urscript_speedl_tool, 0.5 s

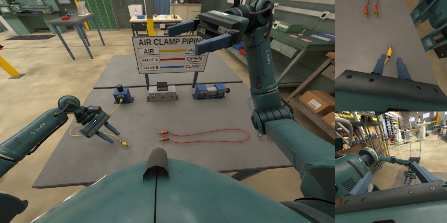R 39 77 290, -89 11 -44, -44 -3 90, 110. L -244 455 253, 61 76 -23, -35 0 -94, 32. Base. Head -4 48. Camera 1374, 0 74 67, 100 0 0

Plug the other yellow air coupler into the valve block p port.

speedl(in_tool([0.000, 0.000, 0.000, 0.00, 0.00, 0.00]), a=5) # right
rq_move(0) # right
speedl(in_tool([0.000, -0.003, 0.027, 0.00, 0.01, 0.00]), a=5) # left
rq_move(182) # left
set_base([0.000, 0.000, 0.000])
set_head([0.00, 0.00])
